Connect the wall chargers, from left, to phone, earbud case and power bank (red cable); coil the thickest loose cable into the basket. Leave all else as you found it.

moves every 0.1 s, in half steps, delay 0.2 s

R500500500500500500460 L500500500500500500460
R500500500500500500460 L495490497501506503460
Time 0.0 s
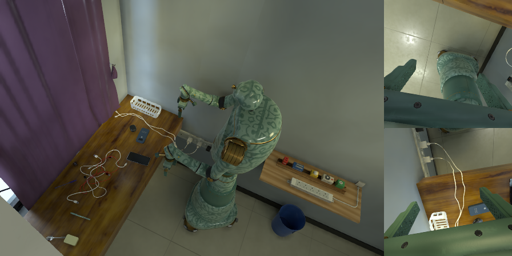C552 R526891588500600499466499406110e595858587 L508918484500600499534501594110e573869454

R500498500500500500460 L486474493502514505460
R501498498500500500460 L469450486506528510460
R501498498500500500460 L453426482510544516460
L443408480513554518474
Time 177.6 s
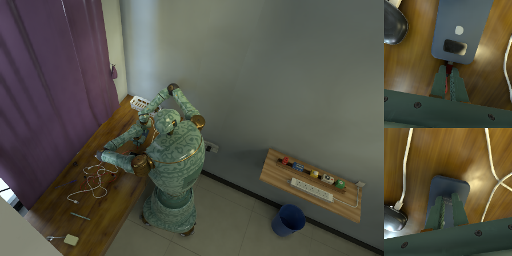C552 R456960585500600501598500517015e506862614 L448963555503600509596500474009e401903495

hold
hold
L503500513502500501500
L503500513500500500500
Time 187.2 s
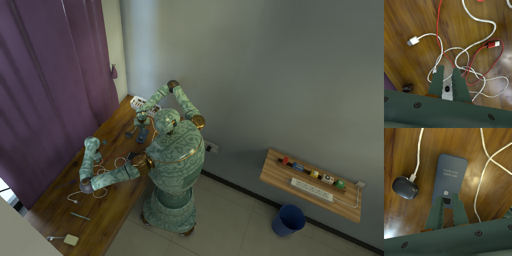C552 R453943576500600500598500518016e506851610 L384941504500600500566500425015e393885433

L505544521500454500500
L506548519500464500500
L506546514500474500500
L503534511502484501500
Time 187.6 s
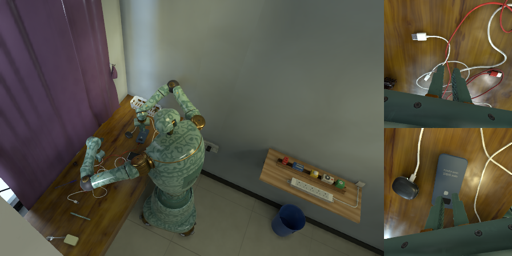C552 R453943576500600500598500518016e506851610 L385950509500600500589499455015e393890438

L503518504502492501500
hold
L502500501
hold
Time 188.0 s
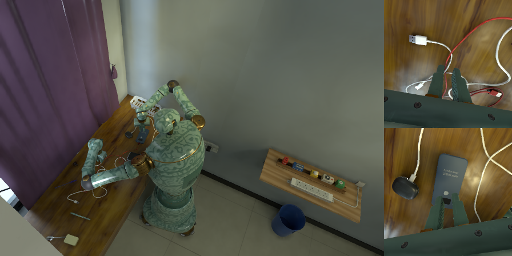C552 R453943576500600500598500518016e506851610 L386956511500600500594500465015e393892440

hold
L502508501500502500484
L503518504500504500500
L504524506500504500500
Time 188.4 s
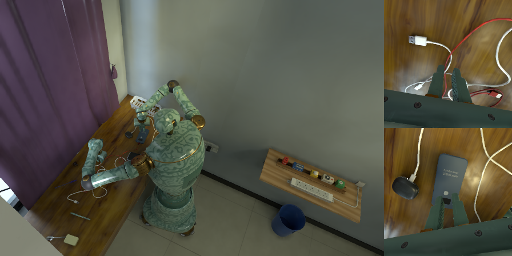C552 R453943576500600500598500518016e506851610 L386957511500600500594500465004e393892440

L504522505499504502500
L504512502
hold
hold
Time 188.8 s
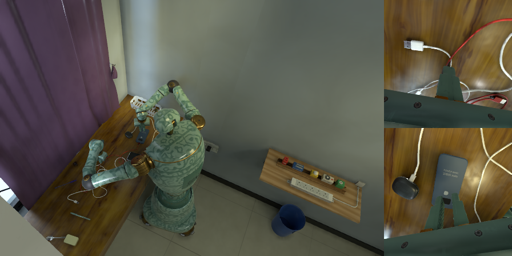C552 R453943576500600500598500518016e506851610 L386961512500600499593500462000e393895441

hold
L500502500
L500504500
L502506501
L503506499
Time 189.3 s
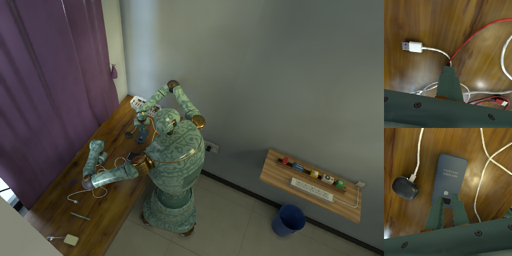C552 R453943576500600500598500518016e506851610 L386962512500600500593500462000e393895442

L501506498
L500506500
L500506500
L500498500
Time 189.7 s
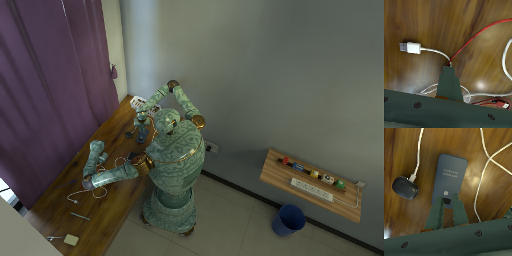C552 R453943576500600500598500518016e506851610 L387963512500600500593500462000e393895442

hold
L500500500
hold
hold
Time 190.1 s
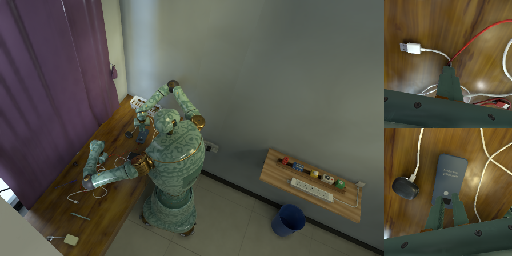C552 R453943576500600500598500518016e506851610 L386963512500600500593500462000e393895442

hold
L501500498500500500532
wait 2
L500500500
hold
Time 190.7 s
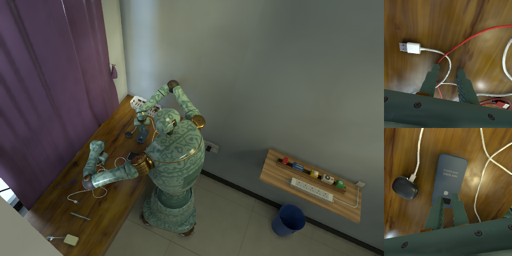C552 R453943576500600500598500518016e506851610 L386963512500600500593500462032e393895442

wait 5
L501496498
L501488498
L506482496
L514480494501500498482
L516482495
L512486495
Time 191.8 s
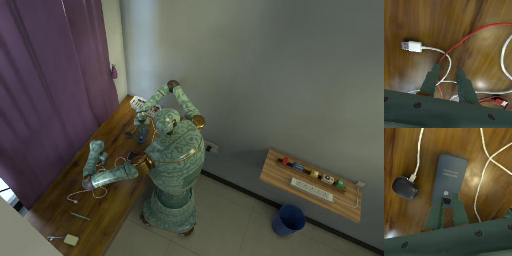C552 R453943576500600500598500518016e506851610 L387961512500600500593500462031e393894440

hold
L503498499
hold
hold
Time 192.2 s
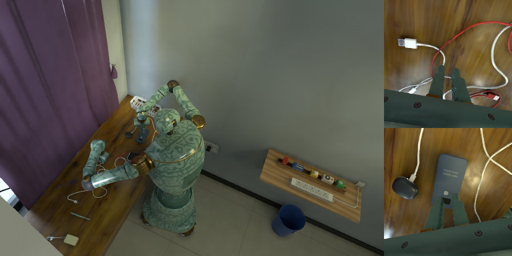C552 R453943576500600500598500518016e506851610 L389958511500600500593500462014e393893440

L496504503500504500497
L493512505500508500497
L491514504500510500500
L494512504500510500500
L496508503
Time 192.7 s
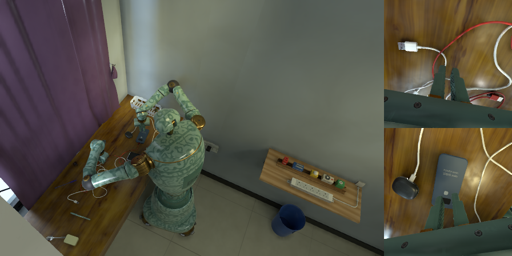C552 R453943576500600500598500518016e506851610 L388960512501600500591499458011e393894441

hold
hold
hold
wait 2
L501498498
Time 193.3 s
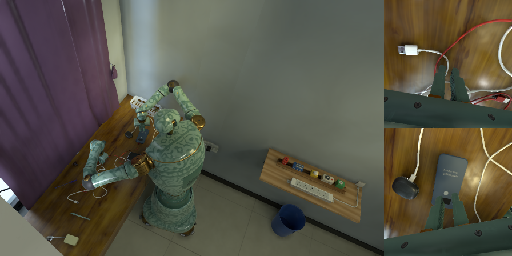C552 R453943576500600500598500518016e506851610 L387962512501600500590499455011e393895441

hold
L500498500
L500498500
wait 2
L500502500
L500504500
L503506499
L503506499
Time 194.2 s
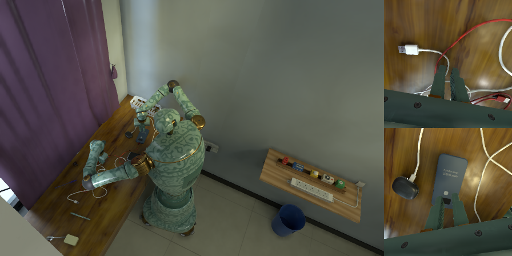C552 R453943576500600500598500518016e506851610 L387962512501600500590499455011e393895441

L500506500
L500506500
L501506498
L501506498
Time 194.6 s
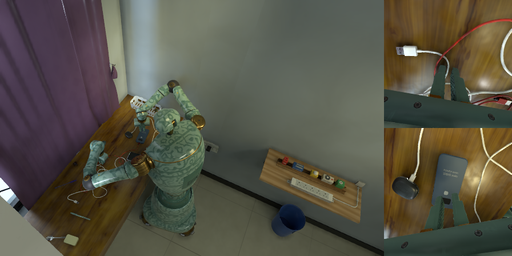C552 R453943576500600500598500518016e506851610 L387964512501600500590499455011e393896442

L501506498
L500498500
hold
hold
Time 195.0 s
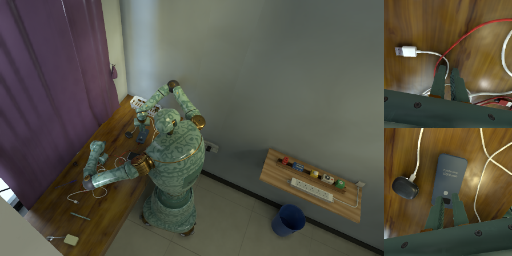C552 R453943576500600500598500518016e506851610 L387964512500600500590499455011e393896442

hold
L501500498
L501500498
L501498498500500500497
hold
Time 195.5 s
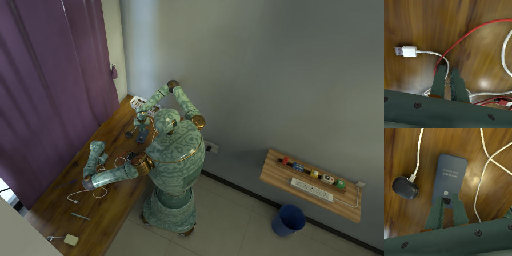C552 R453943576500600500598500518016e506851610 L387964512501600500590499455011e393896442

hold
L500500500502500501497
hold
hold
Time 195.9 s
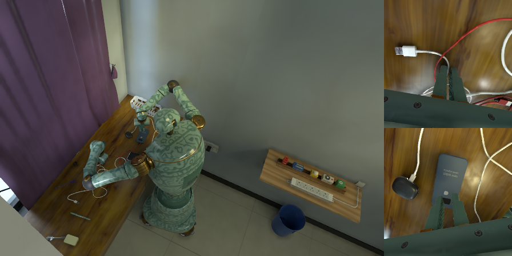C552 R453943576500600500598500518016e506851610 L387964512500600500589500455001e393896441

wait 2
L500496496
L499494488
L498488481
L497484476
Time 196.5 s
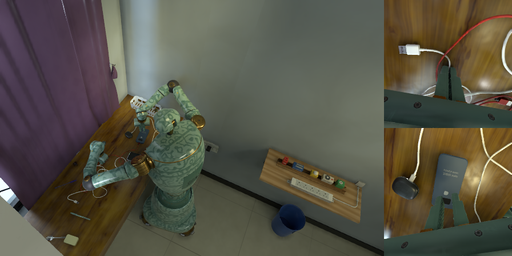C552 R453943576500600500598500518016e506851610 L387963510500600500589500455001e394895440

L493478474
L491472473
L484466474
L480460478
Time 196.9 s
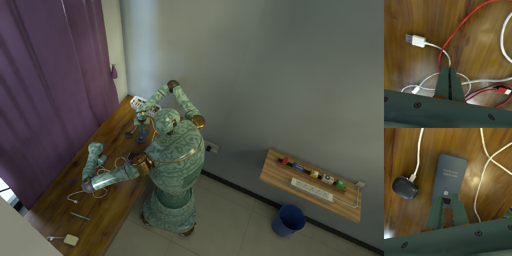C552 R453943576500600500598500518016e506851610 L386959506500600501590500455001e394892435

L479456480498502499500
L478454482
L478454482500506500500
L480454485500508500500
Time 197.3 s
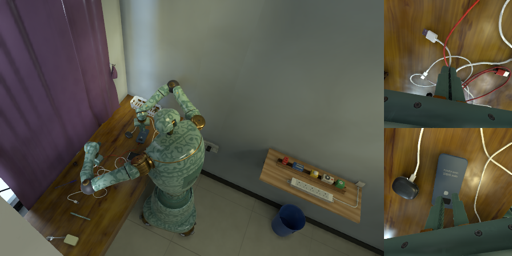C552 R453943576500600500598500518016e506851610 L381950501501600500589500455001e395887431

L482454486500508500500
L483458489500510500500
L487468491
L492478494500504500500
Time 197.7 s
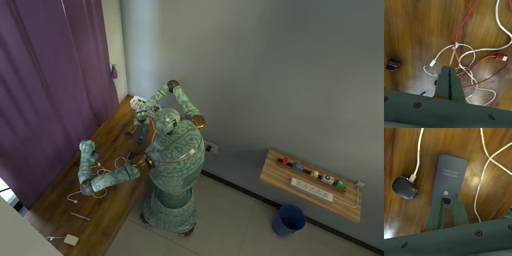C552 R453943576500600500598500518016e506851610 L377940498501600500586500449001e395883428

L497488496
hold
hold
L500500500
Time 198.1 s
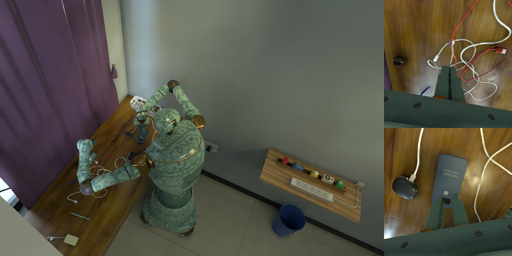C552 R453943576500600500598500518016e506851610 L376937497501600500585500447001e395882428

hold
hold
hold
L513498493499504502500
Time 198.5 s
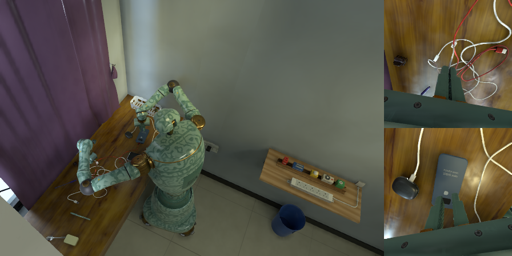C552 R453943576500600500598500518016e506851610 L375937497501600500585500447001e395882428

L523498485499506502500
L536500478500510500500
L543500473500512500500
L540498475500510500500
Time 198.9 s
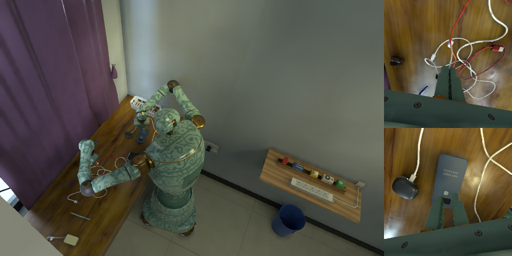C552 R453943576500600500598500518016e506851610 L381937494500600500581500442001e397881424

L530498482501508498500
L516500490
hold
L500498500498500499500
